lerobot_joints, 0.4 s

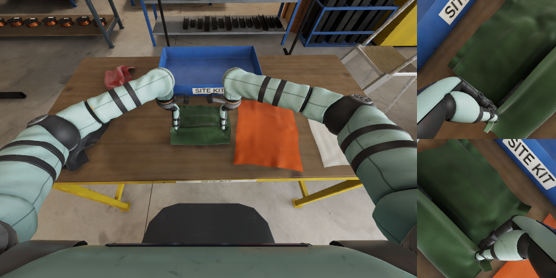R joints 69 32 -69 81 103 -97 89, 467 -58 37, -59 4 -81, 81 4 -59, 0, tips 13 37 105, 18 44 106, 4 41 106. L joints 59 38 -56 86 100 -109 89, 466 129 37, -59 -1 -81, -81 0 59, 0, tips 13 -36 106, 19 -43 106, 3 -38 105. Torso joints 303. Base. Head 0 55. Camera 100 0 557, 52 0 -86, 0 -100 0
{"right_j1.pos": 69.2, "right_j2.pos": 32.3, "right_j3.pos": -69.4, "right_j4.pos": 80.6, "right_j5.pos": 102.5, "right_j6.pos": -96.5, "right_j7.pos": 89.3, "right_grip.pos": 0, "right_thumb_x.pos": 13.1, "right_thumb_y.pos": 36.6, "right_thumb_z.pos": 105.3, "right_index_x.pos": 18.5, "right_index_y.pos": 43.6, "right_index_z.pos": 105.9, "right_middle_x.pos": 3.7, "right_middle_y.pos": 41.2, "right_middle_z.pos": 106.0, "left_j1.pos": 58.6, "left_j2.pos": 37.8, "left_j3.pos": -56.0, "left_j4.pos": 86.3, "left_j5.pos": 100.0, "left_j6.pos": -109.3, "left_j7.pos": 89.0, "left_grip.pos": 0, "left_thumb_x.pos": 13.0, "left_thumb_y.pos": -35.6, "left_thumb_z.pos": 105.6, "left_index_x.pos": 18.6, "left_index_y.pos": -43.2, "left_index_z.pos": 105.9, "left_middle_x.pos": 3.3, "left_middle_y.pos": -38.1, "left_middle_z.pos": 105.5, "t1.pos": 303.1, "forward.pos": 0.0, "left.pos": 0.0, "turn_left.pos": 0.0, "pan.pos": 0.0, "tilt.pos": 55.0}

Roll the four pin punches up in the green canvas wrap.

{"right_j1.pos": 68.4, "right_j2.pos": 31.5, "right_j3.pos": -69.5, "right_j4.pos": 79.3, "right_j5.pos": 100.5, "right_j6.pos": -95.2, "right_j7.pos": 88.2, "right_grip.pos": 0, "right_thumb_x.pos": 17.3, "right_thumb_y.pos": 72.6, "right_thumb_z.pos": 85.9, "right_index_x.pos": 15.5, "right_index_y.pos": 22.1, "right_index_z.pos": 93.9, "right_middle_x.pos": 4.4, "right_middle_y.pos": 29.2, "right_middle_z.pos": 98.6, "left_j1.pos": 57.8, "left_j2.pos": 37.0, "left_j3.pos": -55.8, "left_j4.pos": 84.9, "left_j5.pos": 97.5, "left_j6.pos": -107.7, "left_j7.pos": 87.2, "left_grip.pos": 0, "left_thumb_x.pos": 17.4, "left_thumb_y.pos": -70.7, "left_thumb_z.pos": 87.1, "left_index_x.pos": 14.6, "left_index_y.pos": -20.9, "left_index_z.pos": 94.1, "left_middle_x.pos": 5.3, "left_middle_y.pos": -27.1, "left_middle_z.pos": 98.3, "t1.pos": 303.1, "forward.pos": 0.0, "left.pos": 0.2, "turn_left.pos": 0.0, "pan.pos": 0.0, "tilt.pos": 55.0}
